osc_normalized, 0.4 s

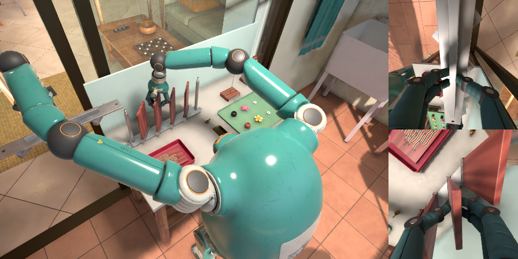R 551 88 1001, 7 8 -99, 66 75 11, 12, tips 0 -13 143, 12 16 147, -12 16 147. L 524 469 1127, -11 -14 -98, 99 3 -11, 6, tips 0 11 145, 12 -12 146, -12 -11 147. Base. Camera -167 390 1746, 52 -38 -77, -54 -84 5

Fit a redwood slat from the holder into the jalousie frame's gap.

[0.006, 0.007, 0.115, -0.057, 0.055, 0.013, 0.66, 0.000, -0.037, 0.013, 0.000, 0.015, -0.006, 0.000, 0.009, -0.006, 0.000, 0.000, 0.000, 0.000, 0.000, 0.000, 1.00, 0.000, 0.000, 0.000, 0.000, 0.000, 0.000, 0.000, 0.000, 0.000, 0.000, 0.000, 0.000]
